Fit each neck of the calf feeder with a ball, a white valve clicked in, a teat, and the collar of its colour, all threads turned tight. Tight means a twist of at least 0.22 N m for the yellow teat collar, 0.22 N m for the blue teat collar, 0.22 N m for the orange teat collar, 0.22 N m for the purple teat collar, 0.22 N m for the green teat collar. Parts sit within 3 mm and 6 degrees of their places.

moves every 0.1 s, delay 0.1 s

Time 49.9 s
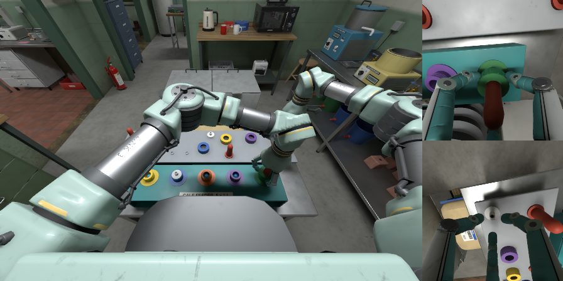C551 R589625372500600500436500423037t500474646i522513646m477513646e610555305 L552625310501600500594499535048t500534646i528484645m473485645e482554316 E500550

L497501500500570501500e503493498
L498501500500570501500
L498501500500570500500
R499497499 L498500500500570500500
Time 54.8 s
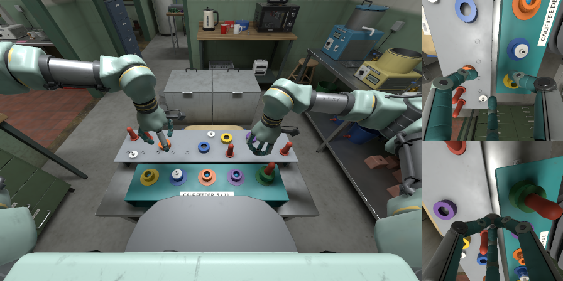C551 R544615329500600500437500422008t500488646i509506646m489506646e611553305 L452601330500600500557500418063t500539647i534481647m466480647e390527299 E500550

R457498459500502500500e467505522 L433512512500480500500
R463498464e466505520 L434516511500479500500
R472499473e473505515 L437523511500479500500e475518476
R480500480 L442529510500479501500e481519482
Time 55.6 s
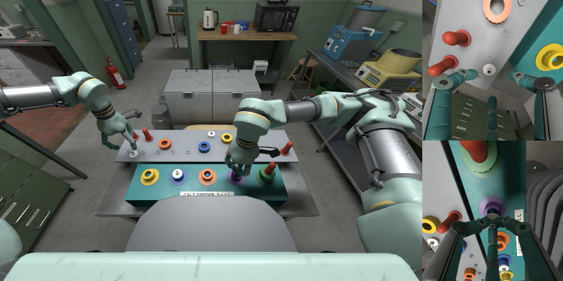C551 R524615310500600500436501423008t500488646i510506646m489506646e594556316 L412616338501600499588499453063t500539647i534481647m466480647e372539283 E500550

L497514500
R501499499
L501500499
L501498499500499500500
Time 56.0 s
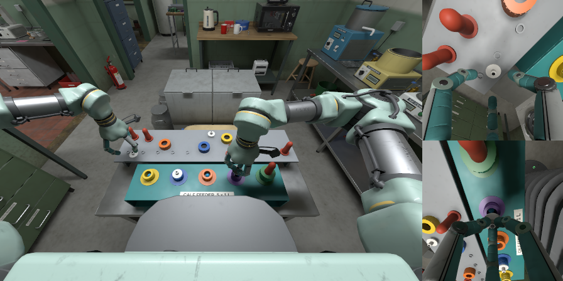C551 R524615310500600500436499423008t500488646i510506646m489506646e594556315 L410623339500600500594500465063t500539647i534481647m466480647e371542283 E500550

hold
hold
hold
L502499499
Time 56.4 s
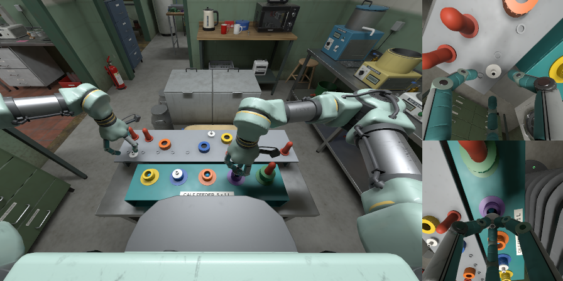C551 R524615310500600500436499423008t500488646i510506646m489506646e594556315 L410623339500600500594500466063t500539647i534481647m466480647e372542283 E500550

R503499499 L503498499
hold
L503498499
hold
hold
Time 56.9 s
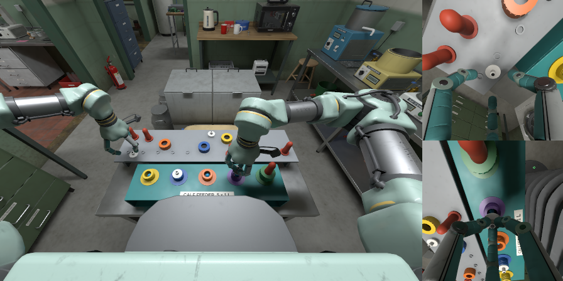C551 R525615310500600500436499423008t500488646i510506646m489506646e595556315 L410623339500600500594500466063t500539647i534481647m466480647e372542283 E500550

hold
L501507499t500495500i495502500m504503500
R501499499 L501516499
L501521499t500495500m505503500
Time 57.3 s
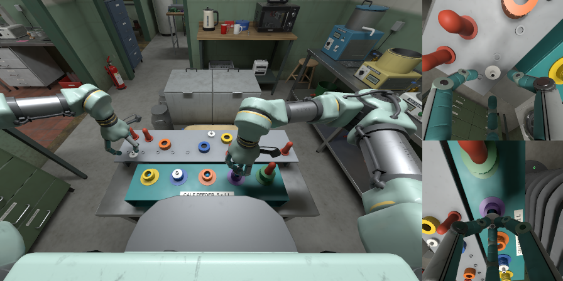C551 R525615310500600500436499423008t500488646i510506646m489506646e595556315 L410624339500600500594500466058t500537647i532482647m468481647e372543284 E500550

L501520499t500495500i496503500m505503500
L501515499t500495500i496503500m505502500
L501511499t500495500i496503500m505502500
R501499499 L501506499501499500500t500495500i496502500m505503500
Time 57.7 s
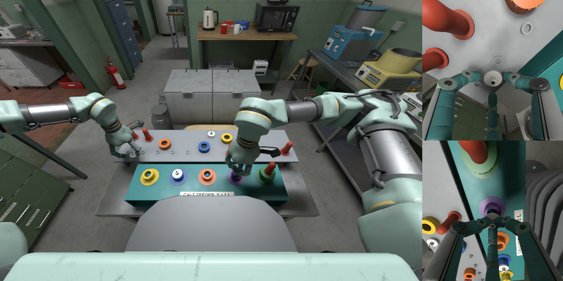C551 R525615310500600500436499423008t500488646i510506646m489506646e595556315 L410631339500600500594500466046t500530647i527485647m473485647e372546285 E500550

L501502499500498500500t500495500i496502500m504503500
L501499499500497500500t500495500i496502500m504503500
L501498499500497500500t500495500i496502500m505503500
L501498499500497500500t500495500i496502500m505503500
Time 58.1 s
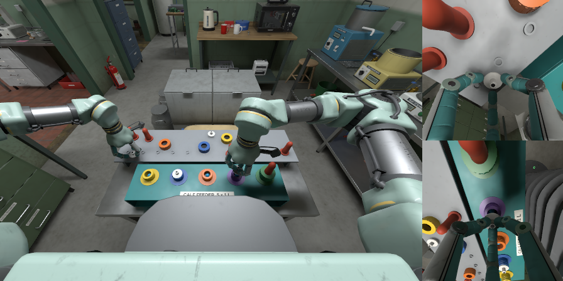C551 R525615310500600500436499423008t500488646i510506646m489506646e595556315 L410633339500600500595500468034t500524647i523487647m478488647e373547285 E500550

L501498499500496500500t500495500i496502500m505503500
L501498499500496500500t500495500i496502500m505503500
L501498499501496500500t500495500i496502500m505503500
L501499499501497500500t500495500i496503500m505503500
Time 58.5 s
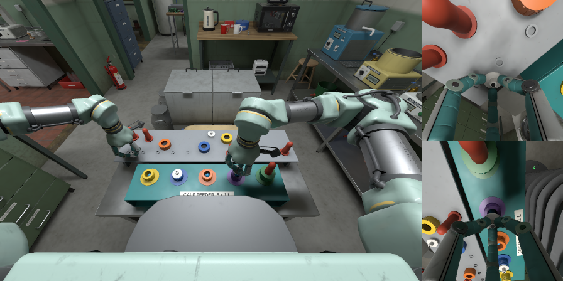C551 R525615310500600500436499423008t500488646i510506646m489506646e595556315 L410633339500600500596500472022t500518647i518489647m484491647e372547285 E500550

L501499499500497500500t500495500i496503500m505503500
L501499499500497501500t500497498i495503498m506503497
L501499499500496501500t500494496i491505495m510506494
L501500499500496500500t500493496i490506494m511506493
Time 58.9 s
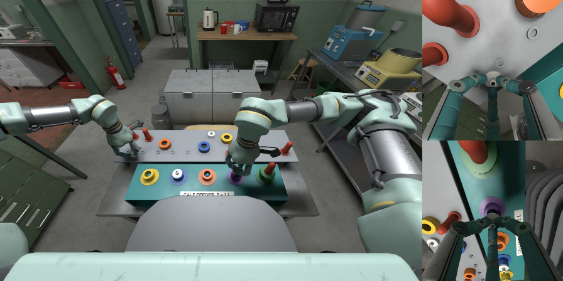C551 R525615310500600500436499423008t500488646i510506646m489506646e595556315 L410633339500600500597500476015t500514646i516491647m487493647e372547285 E500550

L501499498500496500500t500493497i491506495m509505495
L501498498500496500500t500493498i492506496
L501497498500497500500t500492497i490507495m508504496
L501493499500498500500t500491496i489508494m509505495
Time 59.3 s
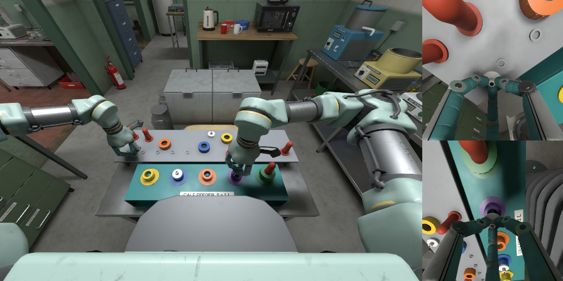C551 R525615310500600500436499423008t500488646i510506646m489506646e595556315 L410633339500600500598500480008t500512645i513492645m493496644e372548285 E500550

L501487499t500491495i488509493
L502477497500501500500t500490495m510506494
L506467494500503500500
L514461485500505500500
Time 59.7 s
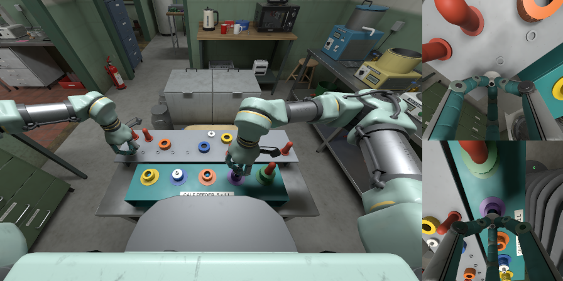C551 R525615310500600500436499423008t500488646i510506646m489506646e595556315 L411629339500600500598500482007t500512645i513492645m493496644e372546284 E500550

L524461475500505500500
L533469465500505500500
L539479459500505500500
L542489456500505500500i489510493
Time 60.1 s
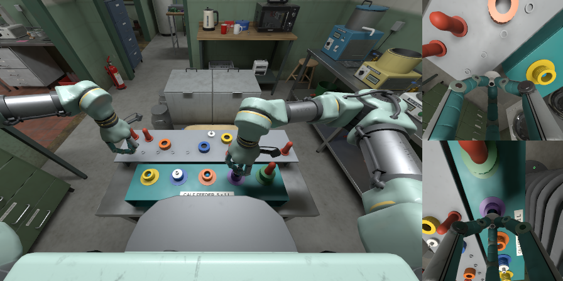C551 R525615310500600500436499423008t500488646i510506646m489506646e595556315 L419617330500600500597500475007t500512645i513492645m493496644e371541281 E500550

L543495455499505500500
Ri487489491m514493492 L540498458500505500500i488511492m511506493e510495513
L535499463500505500500i489510493m510505494e512496515
L526499472500505500500
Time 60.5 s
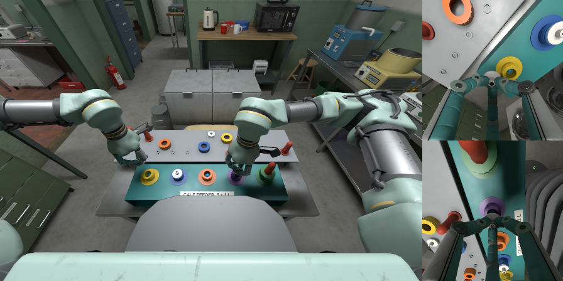C551 R525615310500600500436499423008t500488646i510506646m489507646e595556315 L433615316500600500595500470007t500512645i513493645m493496644e372539283 E500550

L518499480
L510498488
hold
hold
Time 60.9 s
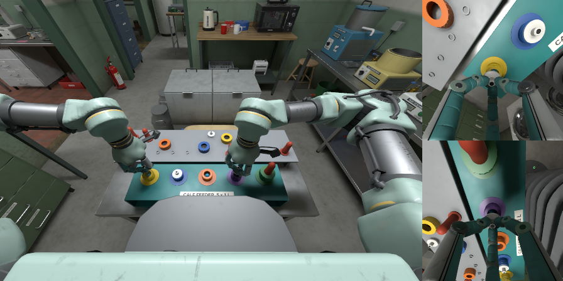C551 R525615310500600500436499423008t500488646i510505646m490507646e595556315 L438615310500600500594500466007t500512645i513493645m493496644e374538287 E500550

hold
L501499499
hold
R501503499 L501503498500501500500
R501511498 L500510496
R501517498 L499516495
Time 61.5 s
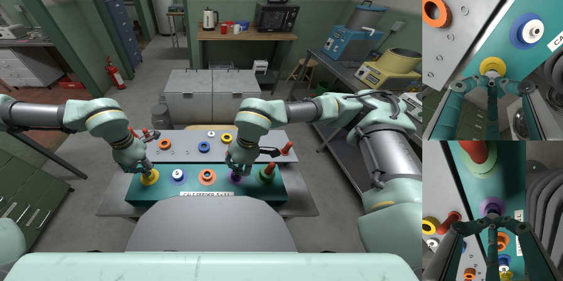C551 R525615310500600500436499423008t500488646i510505646m490507646e595556315 L439615310500600500594500466007t500512645i513493645m493496644e375539287 E500550

R501518498 L499517496
R501516499 L500515497
R501513499 L501513499
R501512499 L501512499
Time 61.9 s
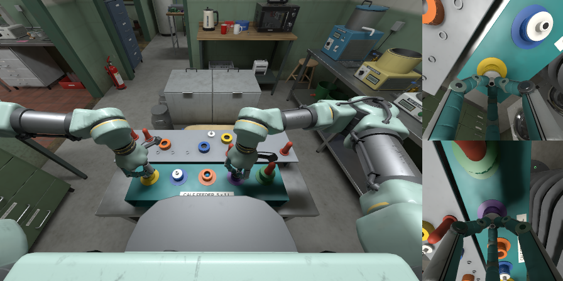C551 R525621310500600499436499423008t500488646i510505646m490507646e595560315 L438621309500600500594500466007t500512645i513493645m493496644e374542287 E500550

R501511499 L501511499i489511494m509506495
R501513499t500513494i485489490m515492491 L500513499t501489494i488512492m511507492
R501516499t500514493i481490488m517490489 L500515499t500488493i483510490m514509490
R500516499t500516491i480489486m519489487 L500515499t500487493i481512489m516510489
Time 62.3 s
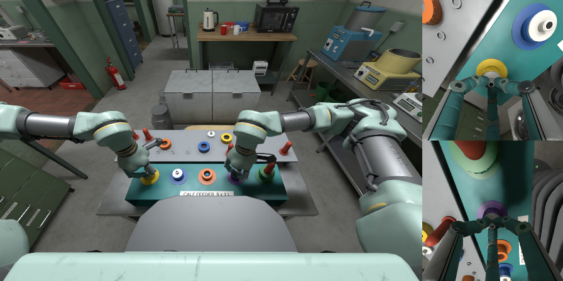C551 R525623311499600501436500423008t500488646i510505646m490506645e595562316 L438623310500600501594500466007t500511645i513492645m493495644e374544289 E500550

R500516499t500516492 Li481512489m516510489
hold
hold
R500508499 L499507499
R500501499 L499500499
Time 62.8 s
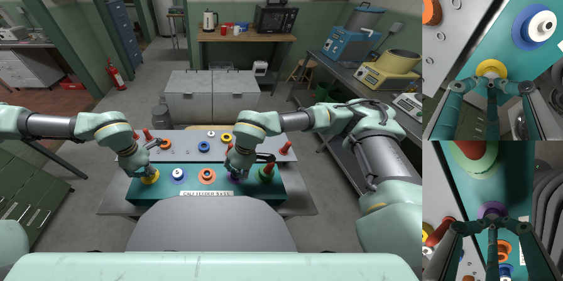C550 R525623312500600501436501423007t500488645i509506645m490506645e594562317 L438624311500600502594500465007t500510644i513491644m493495644e374544290 E500550

R500498499 L500497499
R500496499 L500496499
R500496498
Ri479487486 L501496499
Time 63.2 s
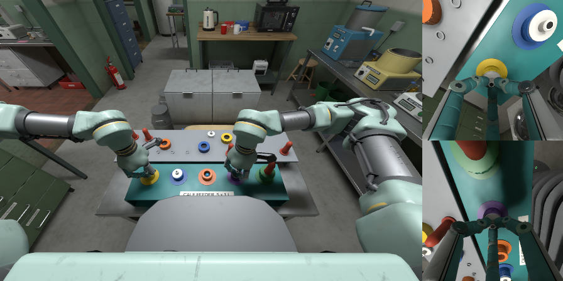C551 R525623311500600500436500423007t500489645i510506645m490507645e595562315 L438623309500600500594500466007t500511645i512492645m493496644e375543288 E500550

hold
Ri479488486 Lt500486492
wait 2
R500497499501499500500t500508496i489494494m510494495 L501497499500498500500t500493497i490506495m508505495
R500497499501498500500t500501500i499500500m501500500 L501497499500497500500t500501500i499500500m501500500
R500497499500497500500t500499500i501501500m499501500 L501497499500496500500t500502500i501499500m499499500
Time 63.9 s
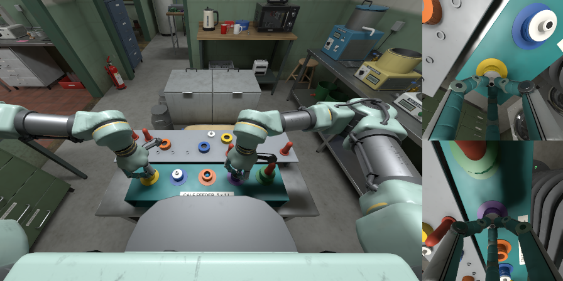C551 R525623310500600500436500423008t500488646i510506646m489507646e595561315 L438623309500600500594500466007t500511645i513492645m493496644e375543287 E500550

R500497499500497500500t500497499i502501499m498501499 L501497499500496500500t500502500i502499500m498499500
R501492499t500497499i503501499m497502499 L501492499500497500500t500503499i503499499m497499499
R500486501t500492500i508504500m493504500 L500486500500497500500t500508500i507496500m490495500
R497481510t500489501i511506500m491505501 L497480509t500516501i513493500m484491501
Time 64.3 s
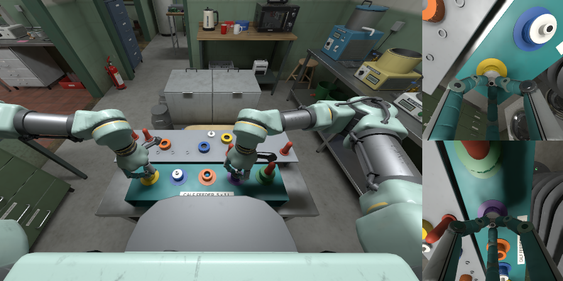C551 R525622310500600500439500421014t500485646i512507646m487508645e595560315 L438622309500600500595500470013t500514645i515491646m491494645e374543287 E500550

R491480522m492504501 L493478521500497500500i510495501m485491502
R485484537i505503500 L488483537500497500500t500509501
R481491548500501500500 L485490548500497500500m495497501
R479496555 L483496555500497500500
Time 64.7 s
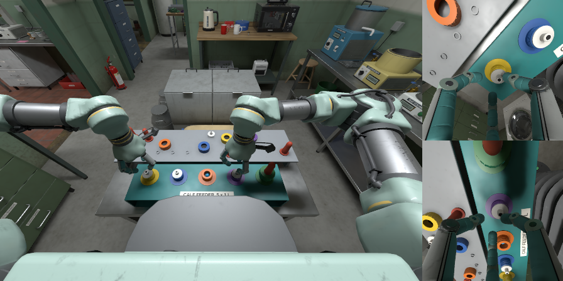C551 R522616317500600500439500421035t500474647i522513646m478513646e592556317 L436616315500600500596500473043t500530646i526485646m475486646e374540287 E500550

R478498557500501500500 L482498558500497501500t500501500
R478498557 L482498558501497501500e516497518
R478498557501501500500 L482498557501497500500e519496520
R478499556 L482498557501497500500e521499522
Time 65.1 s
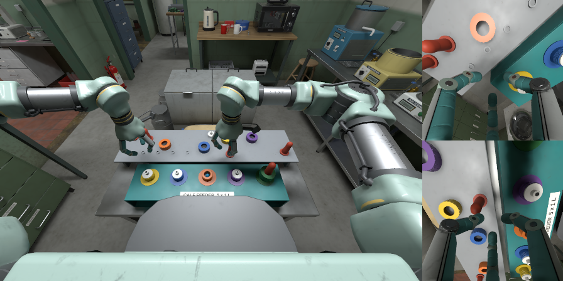C551 R515615333500600499438499422036t500474647i523513646m478513646e583553320 L431615332500600499597500476046t500531646i526485646m473485647e378539290 E500550

R478500556501501500500 L483498556501497500500
R478503556 L485498551501497500500
R479506555501501501500 L487499544501497500500
R481512548501502501500 L490499533
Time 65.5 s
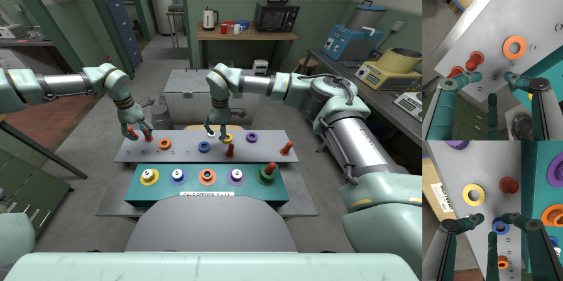C551 R506615355501600499437500422036t500474647i523513646m478513646e569552323 L424615353500600499598499480046t500531646i526485646m473484647e384538297 E500550

R485516539 L493499523501498501500
R491518525 L497499512
R496517513
R499511504
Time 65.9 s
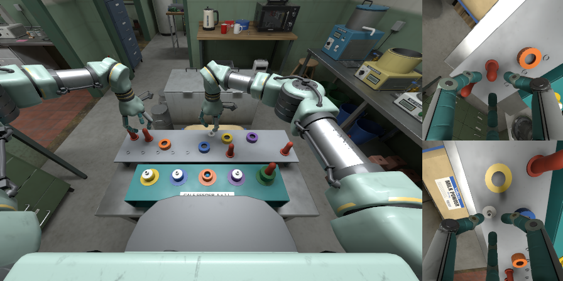C551 R501619369500600499436499423036t500474647i523513646m478513646e554555324 L421615363500600500598500482046t500531646i526485646m473484647e389539301 E500550

hold
L501498498500500500500
hold
hold
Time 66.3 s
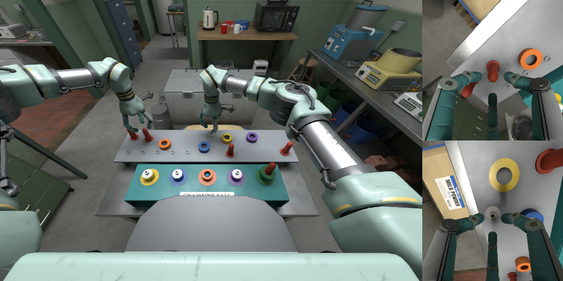C551 R500623371500600500436500423036t500474647i523513646m478513646e552557324 L421615363500600500598500482046t500531646i526485646m473484647e389539301 E500550

hold
R501507498t500505500i497498501m504498501 L501510499t500496500i496502500m504503500
R501515498 L501521499
R501521498t500505500i496498500m504497500 L500528499t500496500i496502500m505503500
R501520499t500505500i495497500m506497500 L500526499t500496500i496502500m505502500
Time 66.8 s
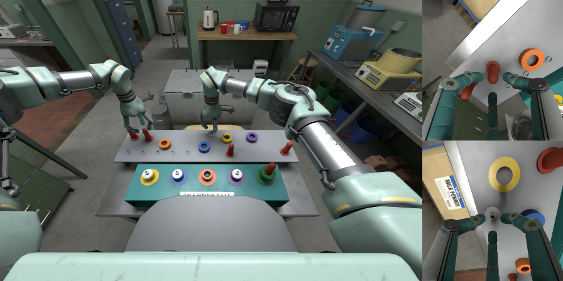C551 R500625371500600500436500423033t500476647i522512647m479512647e552558324 L421616364500600500598500483042t500529646i525486646m475486647e389541302 E500550

R501516498t500505500i495497500m506497500 L500521499t500496500i496502500m505502500
R501511498t500505500i495497500m505497500 L501515498t500496500i496502500m505502500
R502506498500501500500t500505500i495497500m506496500 L501508498500499500500t500496500i496502500m505503500
R502502498500503500500t500505500i495497500m506496500 L501502498500498500500t500496500i496502500m504503500
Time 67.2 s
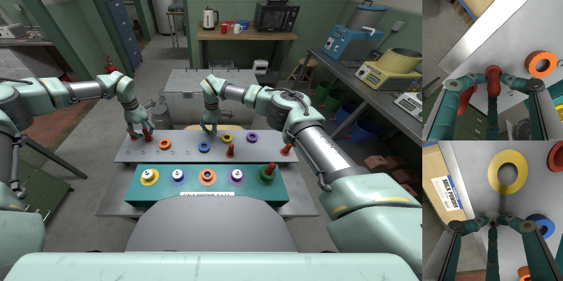C551 R500632371500600500436500423018t500483647i516509647m486509647e552562323 L420626363500600500598500483030t500524646i520488646m481489647e390546303 E500550

R502499499500504500500t500505500i495497500m506497500 L501499499500497500500t500496500i496502500m505503500
R501499498500504500500t500501499m501499499 L501499499500496500500t500496500i496503500m505503500
R501500499500503500500t500507496i491495494m509495494 L501499499500496500500t500501500i496503500m501500500
R501499498500503500500t500513493i483491489m517490489 L501498499500496500500t500499499i499501499m502502498
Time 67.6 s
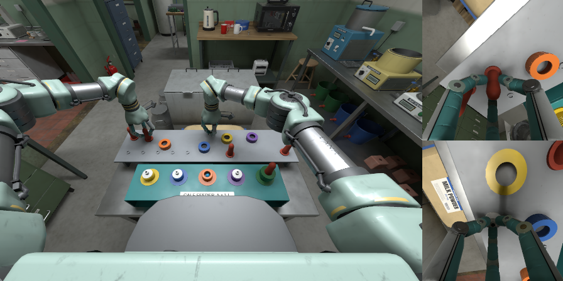C551 R500632371500600500433500426010t500487647i513507648m490506648e551563323 L420627364500600500599500486021t500520647i516491647m485491647e390547303 E500550

R501493499t500518490i478488485m522487484 L501493498t500492496i491505495m510506494
R501485497i479489486 L501486498t500486494i486508491m517510490
R501474493 L502474496i486508492m516509491
R501465485501499500500 L504464491500501501500
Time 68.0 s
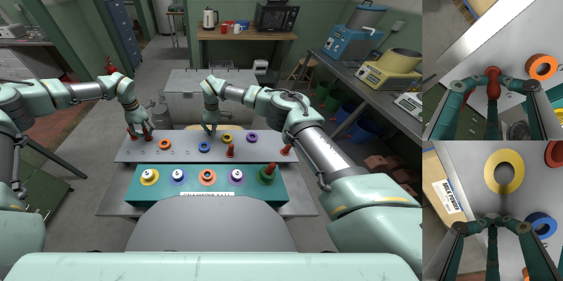C551 R500632371500600500431500427007t500488646i511506646m491505646e552562323 L420626363500600500599500489019t500520646i514492646m486492646e390546302 E500550

R499461469 L508458477500502501500m514509492
R498464452500498500500 L513458462
R497472439 L518467448500502500500
R497482432499498500500 L520477440
